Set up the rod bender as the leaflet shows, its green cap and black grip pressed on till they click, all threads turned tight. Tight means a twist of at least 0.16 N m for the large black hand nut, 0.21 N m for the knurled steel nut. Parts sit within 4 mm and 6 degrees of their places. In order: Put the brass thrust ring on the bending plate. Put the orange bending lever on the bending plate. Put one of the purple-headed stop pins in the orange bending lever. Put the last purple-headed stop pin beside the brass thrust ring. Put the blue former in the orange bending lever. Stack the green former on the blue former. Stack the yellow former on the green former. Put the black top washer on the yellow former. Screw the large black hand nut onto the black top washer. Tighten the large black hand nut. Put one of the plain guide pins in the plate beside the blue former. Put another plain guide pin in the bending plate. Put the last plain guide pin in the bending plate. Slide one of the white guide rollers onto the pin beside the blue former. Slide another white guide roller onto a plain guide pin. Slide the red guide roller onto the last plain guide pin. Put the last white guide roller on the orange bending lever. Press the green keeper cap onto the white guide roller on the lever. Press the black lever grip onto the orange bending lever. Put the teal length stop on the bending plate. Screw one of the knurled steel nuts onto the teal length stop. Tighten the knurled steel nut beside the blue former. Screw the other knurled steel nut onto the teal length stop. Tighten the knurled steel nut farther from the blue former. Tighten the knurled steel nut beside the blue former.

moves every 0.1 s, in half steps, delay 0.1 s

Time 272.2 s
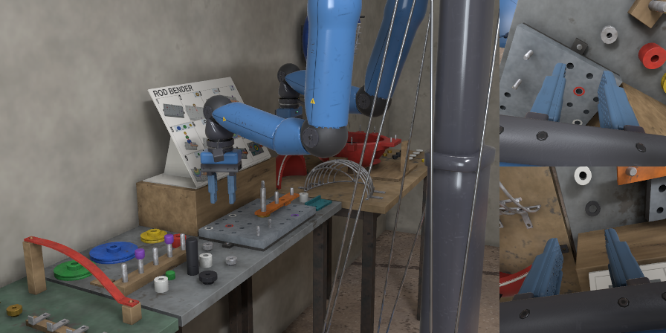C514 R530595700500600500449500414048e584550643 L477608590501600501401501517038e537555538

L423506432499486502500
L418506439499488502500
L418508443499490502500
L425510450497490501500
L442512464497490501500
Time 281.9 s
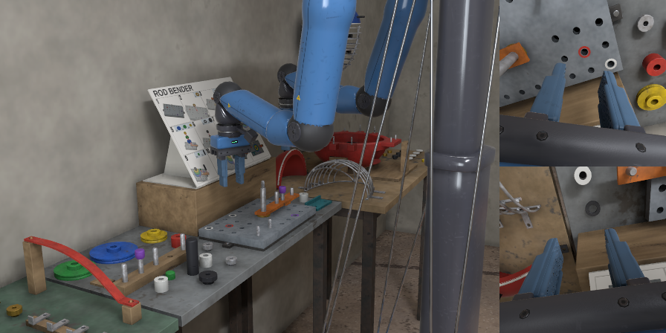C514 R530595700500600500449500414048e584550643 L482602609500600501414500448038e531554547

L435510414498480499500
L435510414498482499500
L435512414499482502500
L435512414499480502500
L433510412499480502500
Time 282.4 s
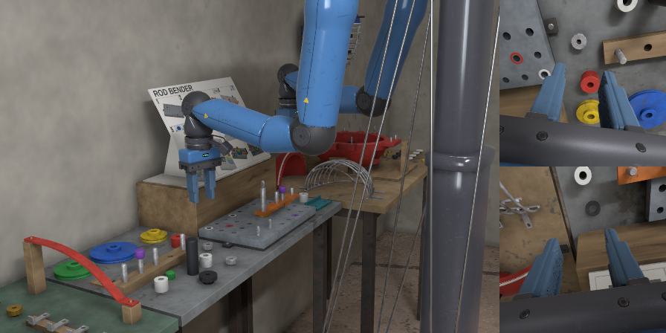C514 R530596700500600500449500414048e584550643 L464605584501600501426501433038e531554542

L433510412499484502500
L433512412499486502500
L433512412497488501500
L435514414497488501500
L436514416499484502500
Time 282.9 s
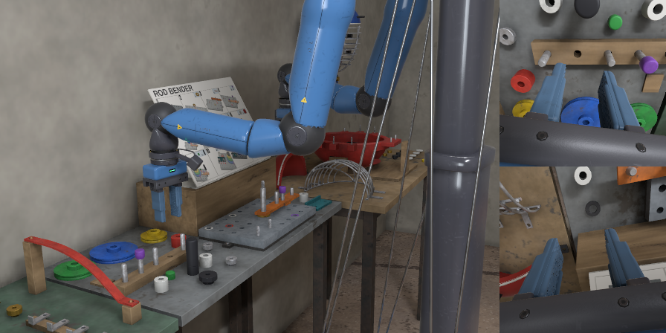C514 R530595700500600500449500414048e584550643 L446608560500600501436501424038e523553540

L438516420500480500500
L451516436500480500500
L471514464499482502500
L487508484497488501500
L496502495
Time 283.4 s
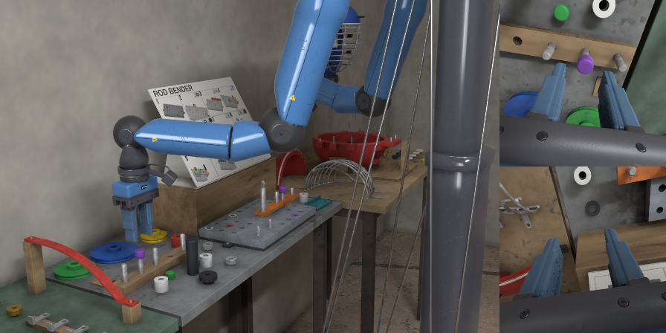C514 R530595700500600501449500414048e584550643 L435612546501600501449501414038e515551538

hold
hold
hold
L500510500
L500524500
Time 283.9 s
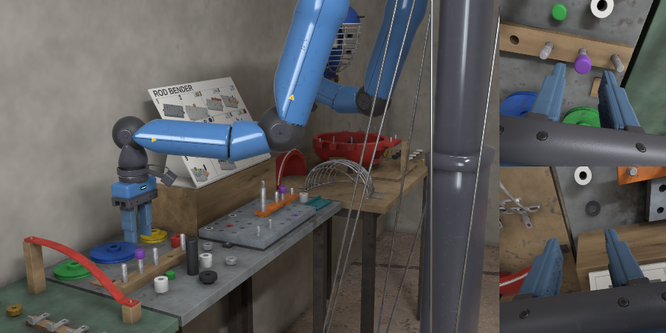C514 R530595700500600500449500414048e584550643 L435613546500600500449500414038e515551538

L501536503501500503500
L499544502
L502540501
L500526500
L500512500
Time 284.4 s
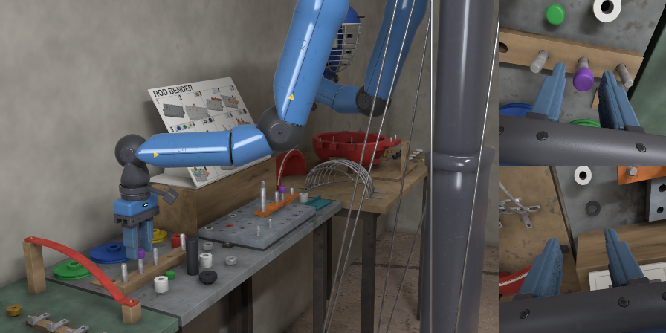C514 R530595700500600500449500414048e584550643 L435623546499600500449500414038e514551539

hold
hold
L500500500500500500462
hold
hold
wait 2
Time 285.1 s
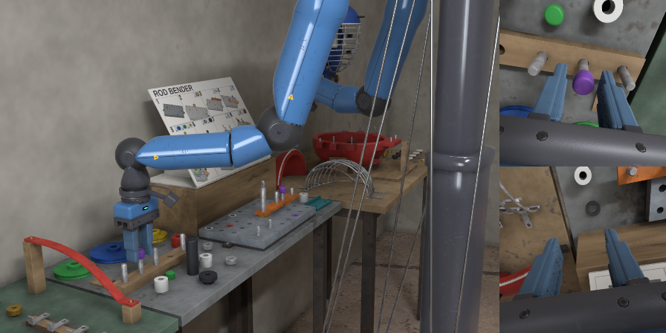C514 R530596700500600500449500414048e584550643 L435623546499600500449500414022e514551539

hold
hold
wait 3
L501484498
L501466498
L500446500
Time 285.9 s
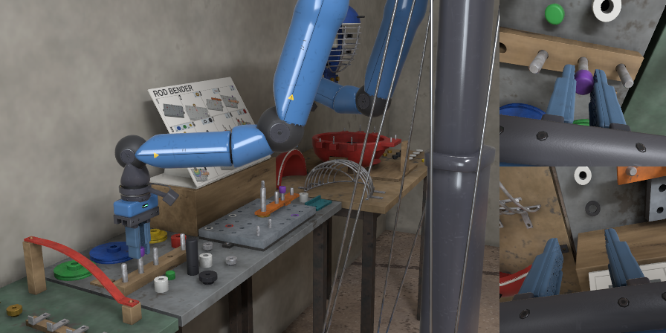C514 R530596700500600500449500414048e584550643 L435620546499600500449500414020e515551538

L500430500
L502432501
L505446503
L516466516
L532482531
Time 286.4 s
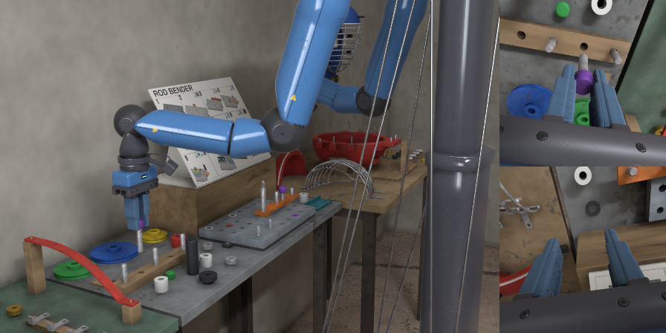C514 R530595700500600500449500414048e584550643 L437604547499600500449500414020e517552539

L553490550
L569496565
L578500571
L578502574
L578506574
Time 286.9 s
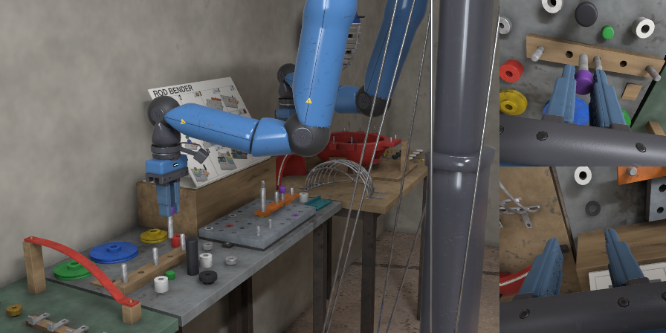C514 R530595700500600500449500414048e584550643 L455603565499600500449499414020e531554539

L577508573
L577506573
L577506575
L577508575
L578508574
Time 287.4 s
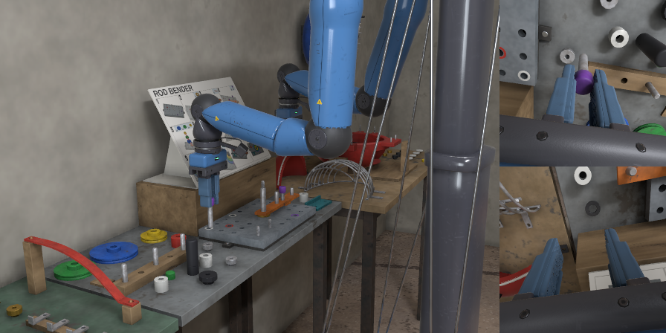C514 R530595700500600501449501414048e584550643 L477605586499600500449499414020e540555536

L578506574
L577506575
L577508575
L577508575
L577506575
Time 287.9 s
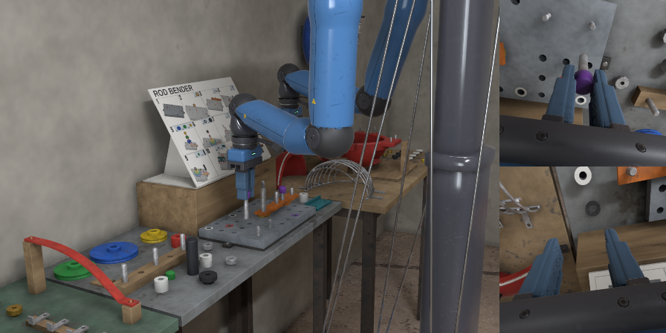C514 R530595700500600501449501414048e584550643 L499608607499600500449499414020e539555537

L577506575
L578508578
L577510575
L575510571
L568510567
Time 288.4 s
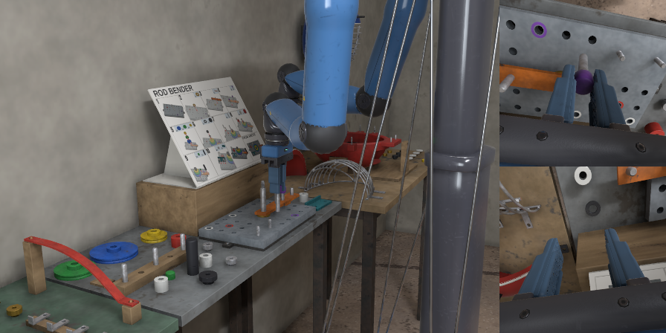C514 R530596700500600500449500414048e584550643 L520610627499600500449499414020e537554549

L553510554
L536510536
L517506518
hold
hold
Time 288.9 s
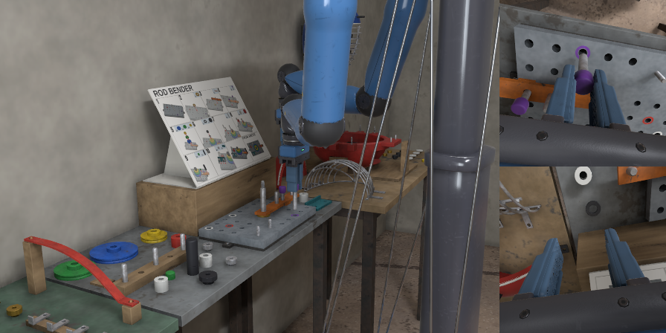C514 R530596700500600500449500414048e584550643 L529612636499600500449500414020e538553556

hold
hold
hold
hold
L499500502
hold
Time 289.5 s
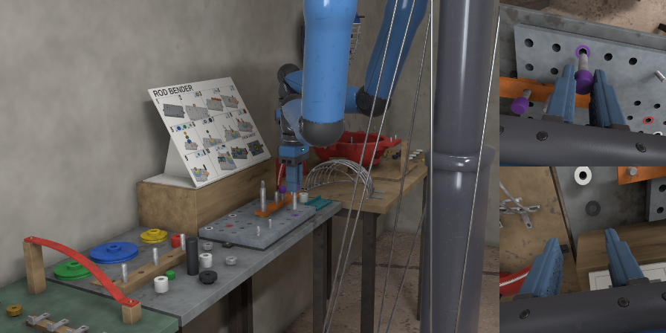C514 R530596700500600500449500414048e584550643 L528612636499600500449500414020e538553556

hold
hold
L501510498
L502524497
L501530498501500498500
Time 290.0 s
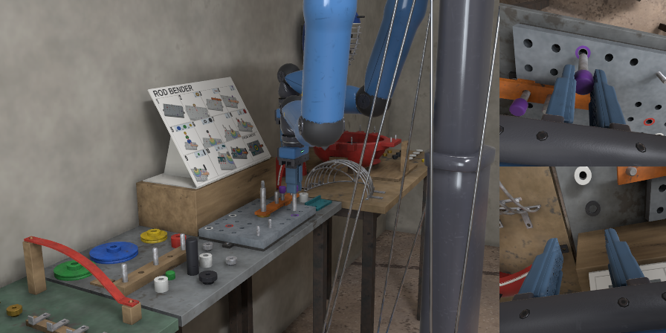C514 R530596700500600500449500414048e584550643 L528615635499600500449500414020e538553556

L500530500
L500526500
L500522500
hold
L501502498
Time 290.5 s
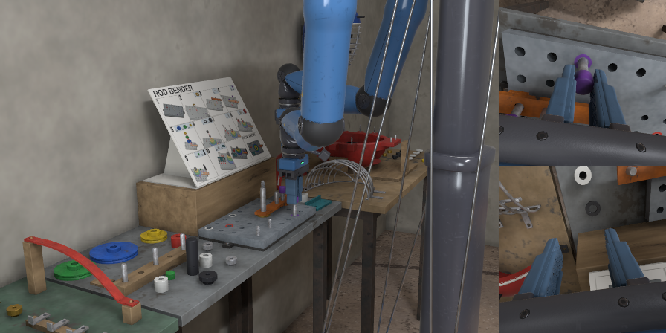C514 R530596700500600500449500414048e584550643 L528621636500600501449501414020e538553556

hold
hold
hold
L500500500
L500500500500500500513
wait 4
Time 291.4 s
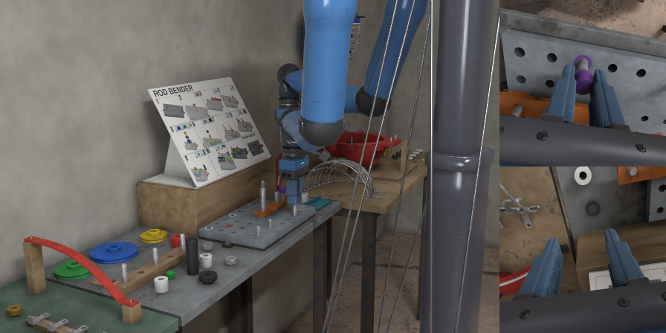C514 R530595700500600500449500414048e584550643 L529622635500600501449501414024e538553556

hold
L500492500
L500478500
L498466499
L495458497501500503500
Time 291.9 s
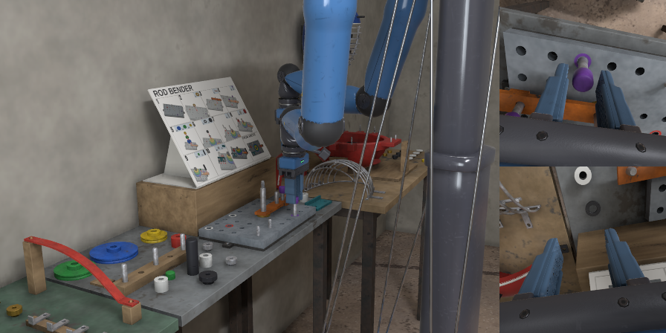C514 R530596700500600500449500414048e584550643 L528618635500600501449501414033e538553555

L479462488501498506519
L456474473503500507500
L434486458504500505500
L420496451504500505500
L412504444502500504500
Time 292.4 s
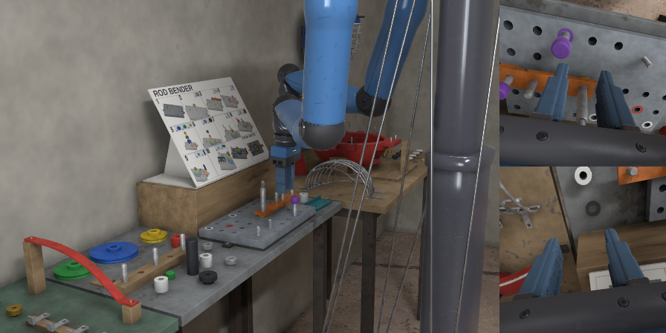C514 R530596700500600500449500414048e584550643 L517611628495600504450501414041e537554547

L411506443502500504500
L411508446501500506500
L412510448501500506500
L409510449503500507500
L407510452503500507500
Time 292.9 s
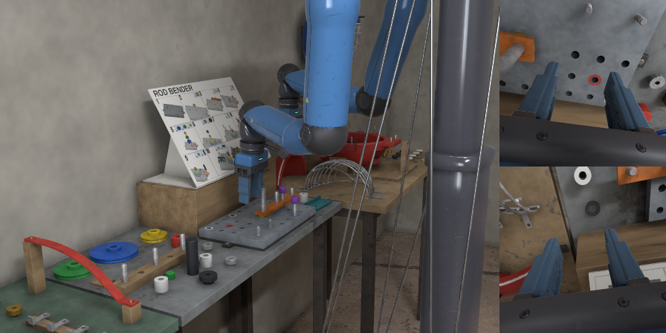C514 R530595700500600500449500414048e584550643 L492613613492600506449501414052e537555540

L406512454503500507500
L402512459503500507500
L400510462503500507500
L401510465503500507500
L400510467503498507500
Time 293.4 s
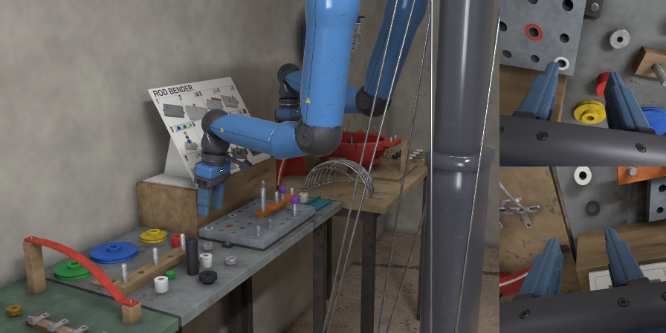C514 R530595700500600500449500414048e584550643 L465616601487599509449501414052e532554543

L399510471501498506500
L397510475501500506500
L397510477503500507500
L396510479
L396510479501500506500
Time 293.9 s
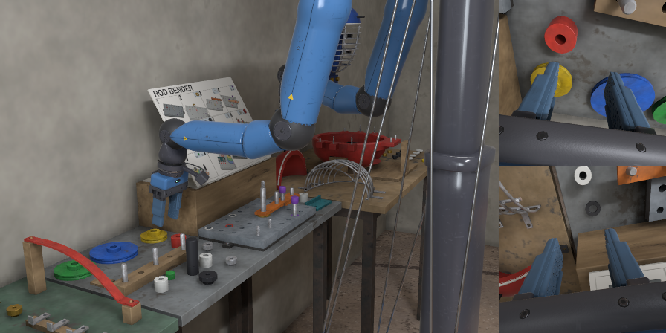C514 R530595700500600500449500414048e584550643 L437620593482598511450501414052e515550549

L401510480501500506500
L407512481502500504500
L422512484503500507500
L444514487503500507500
L468512493502500504500
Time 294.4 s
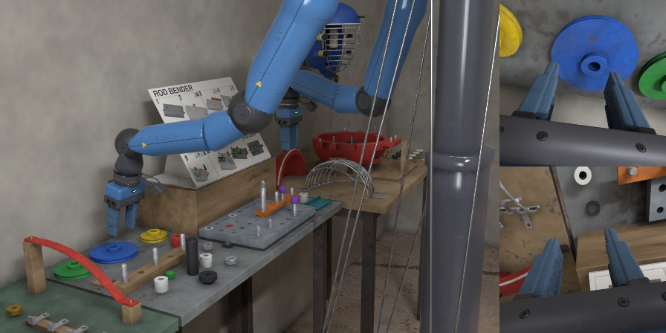C514 R530596700500600500449500414048e584550643 L412623587478597513449500414052e495542553

hold
L499498502
hold
hold
L500510500501500503500
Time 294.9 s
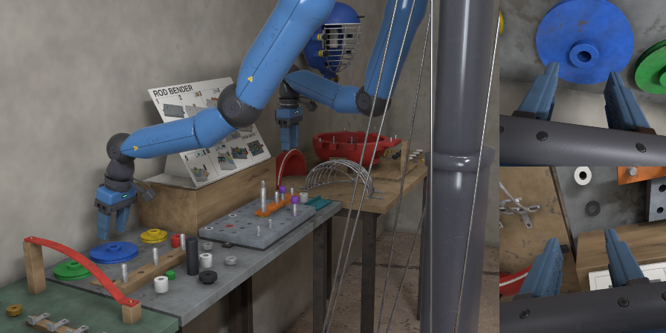C514 R530595700500600500449500414048e584550643 L409624587477596514449500414052e494540553

L500520500
L502530501
L499536502
L499530502
L499520502
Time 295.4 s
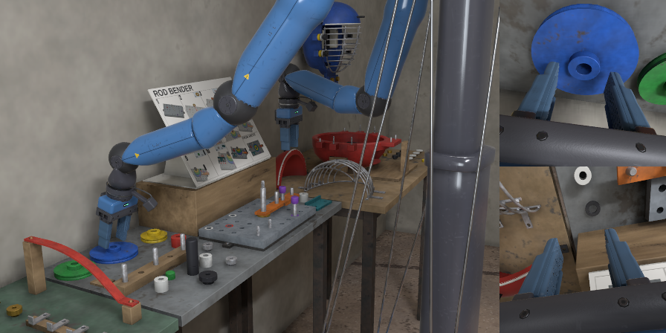C514 R530595700500600500449500414048e584550643 L409632587476596514449500414052e489537555

L500510500
hold
hold
L502498501500500500460
L500500500500500500460
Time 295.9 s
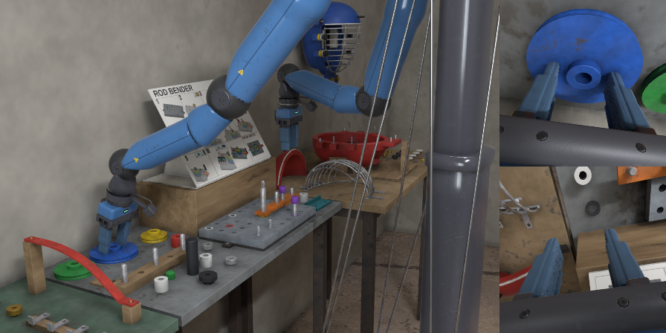C514 R530595700500600500449500414048e584550643 L409634587476596514449500414052e488536555

L500500500500500500460
hold
hold
L500498500500500500461
hold
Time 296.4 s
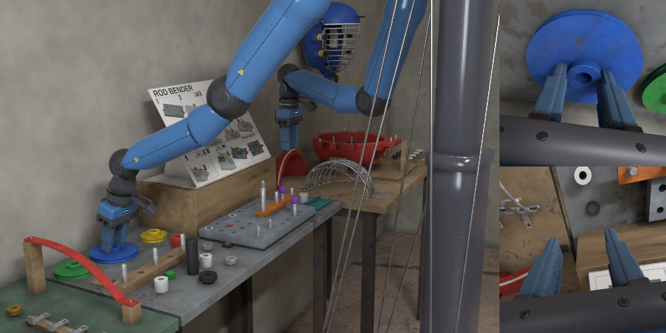C514 R530595700500600500449500414048e584550643 L409634587476596514449500414036e488536555

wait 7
L501498498
hold
hold
L500480500
L503460499
L507436500
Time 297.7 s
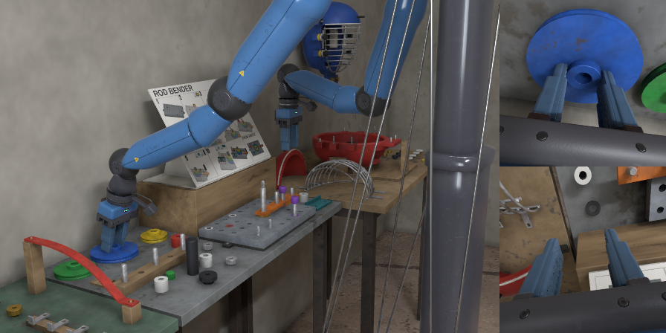C514 R530596700500600500449500414048e584550643 L409631587476596514450500414036e492539554

L516416501
L532404502
L548406503
L566420505
L582436507
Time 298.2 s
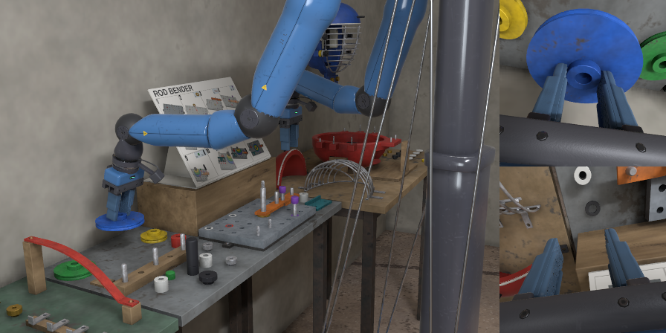C514 R530596700500600500449500414048e584550643 L418608588476596514450500414036e508548549

L595454508
L602470510
L605484512
L607490516
L604492524
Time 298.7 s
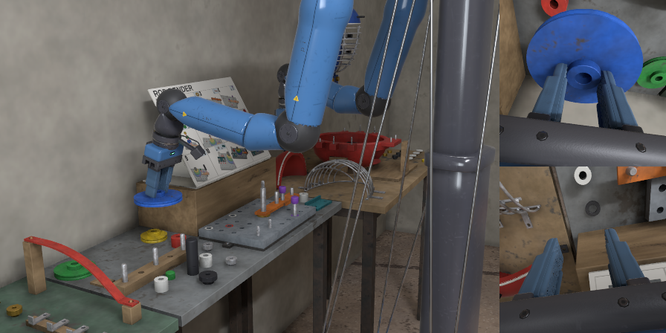C514 R530596700500600500449500414048e584550643 L445599591476596514450500414036e530554542

L602492532
L599492542
L595492549
L591492558
L585492566
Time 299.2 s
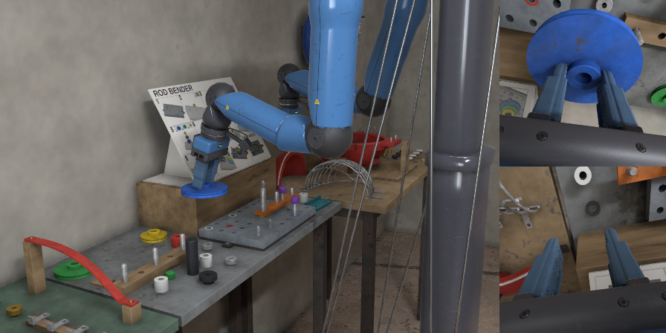C514 R530595700500600500449500414048e584550643 L472597601475596514450500414036e540555536

L578492574
L575492579
L573492582
L570494583
L567500580
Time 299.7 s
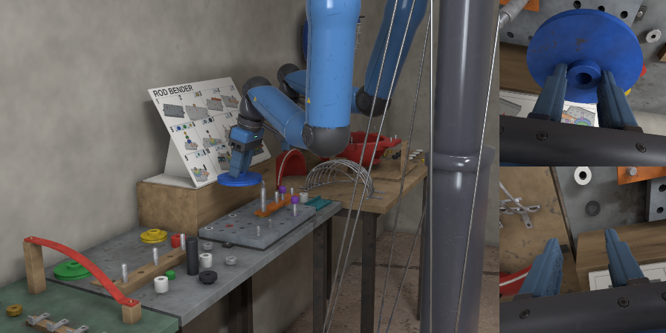C514 R530596700500600500449501414048e584550643 L493595622475596514450500414036e537555543

L559506573
L544512553
L528518533
L514512514
hold
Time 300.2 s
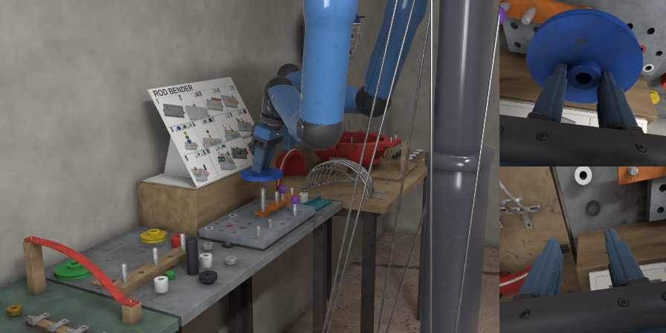C514 R530596700500600500449500414048e584550643 L505598637476596514450500414036e537554552

hold
L500496500
L500498500
L499506502
L499516502
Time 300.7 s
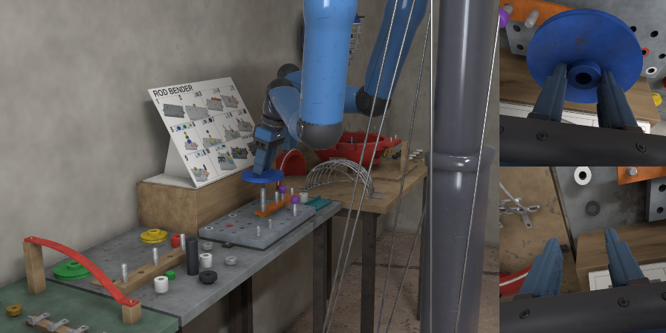C514 R530596700500600500449500414048e584550643 L505599637476596514450500414036e537554552

L500524500
L501528498
L501530498
L500532500
L500540500
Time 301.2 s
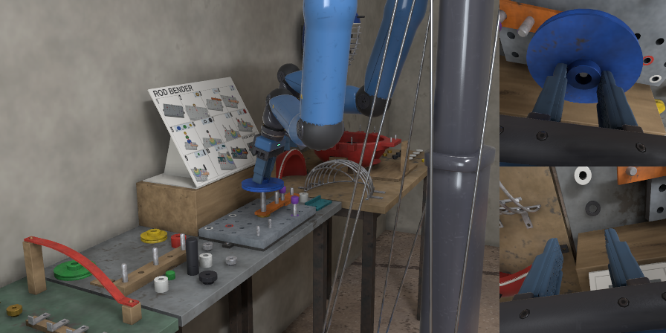C514 R530596700500600500449500414048e584550643 L505607638476596514449500414036e537554551

L500550500
L501554498
L500548500
L500536500
L500520500
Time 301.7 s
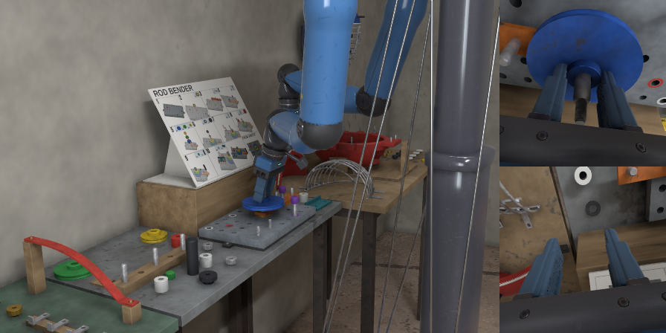C514 R530596700500600500449500414048e584550643 L505621638476596514450500414036e536553552

L500508500
hold
hold
L500500500500500500511
hold
hold
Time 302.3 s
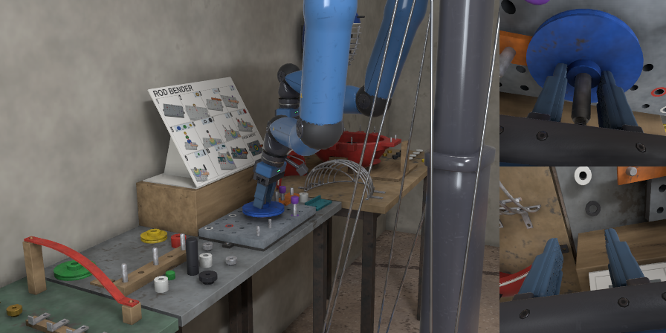C514 R530595700500600500449500414048e584550643 L505623638476596514450500414036e536553552

hold
hold
hold
L501492498
L501478498
L501454498
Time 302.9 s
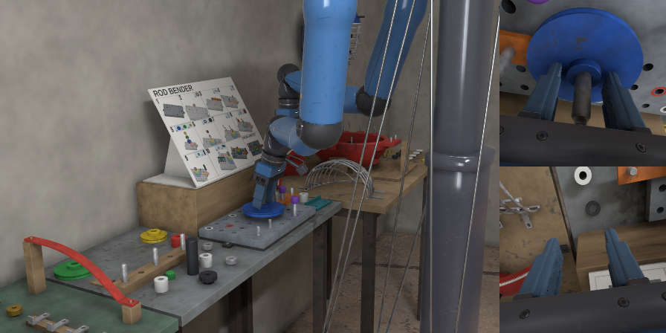C514 R530596700500600500449500414048e584550643 L505622638476596514450500414047e536553552

L497430498500498500500
L492412490500496500506
L486404481500494500500
L472410467499494502500
L453424447499494502500
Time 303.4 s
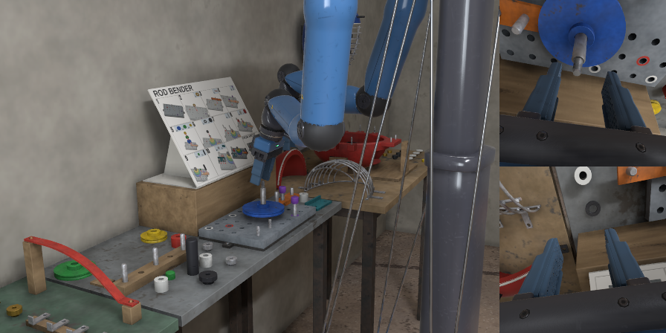C514 R530596700500600500449500414048e584550643 L503600635475596514452501412047e537554549

L442452432498492499500
L431484423498492499500
L425506421499492502500
L420514425499494502500
L417518430499494502500
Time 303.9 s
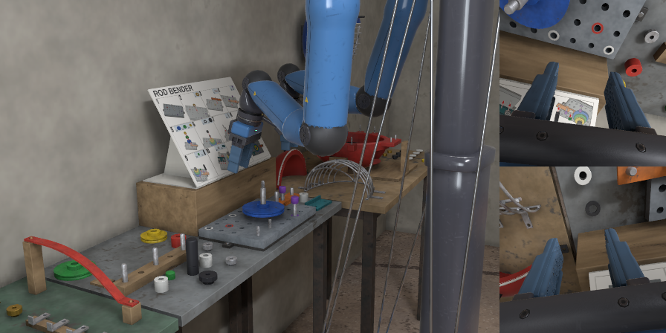C514 R530595700500600500449500414048e584550643 L485593615475596512458500409053e538555539

L413518435500494500500
L411518439500494500500
L409518442499494502500
L406518442
L405518444499496502500
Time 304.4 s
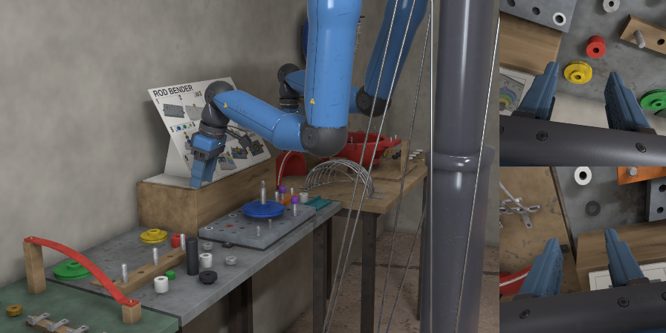C514 R530595700500600500449500414048e584550643 L461597598474596511463500407053e535555540

L404518446499494502500
L405516449
L403516450499496502500
L403516450
L402516452500496500500
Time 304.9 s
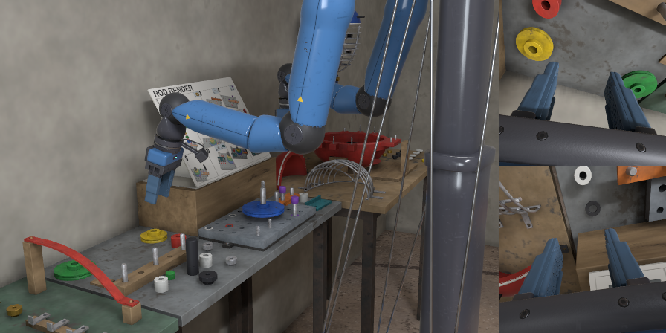C514 R530595700500600500449500414048e584550643 L434602583474596510466500406053e521552544

L402516452500496500500
L405516451499496502500
L405518451499496502500
L407518452500496500500
L410518455500496500500
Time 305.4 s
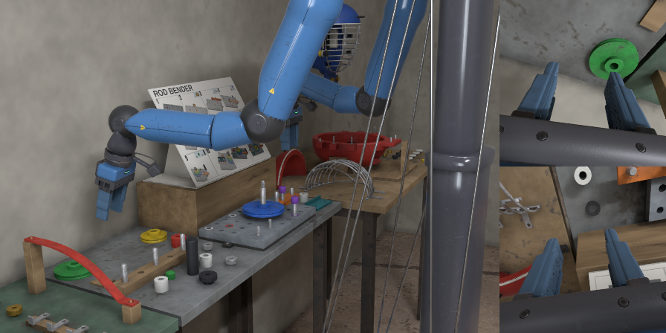C514 R530595700500600500449500414048e584550643 L408607569474596509469500405053e498544545

L425518462499494502500
L446516473499494502500
L468512483
hold
hold
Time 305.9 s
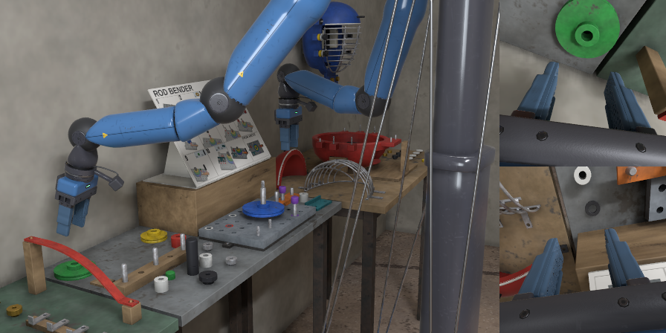C514 R530596700500600500449500414048e584550643 L392612561474596507473500404053e485536545

L502498501
L500498500500498500500
hold
hold
R500504500 L500506500
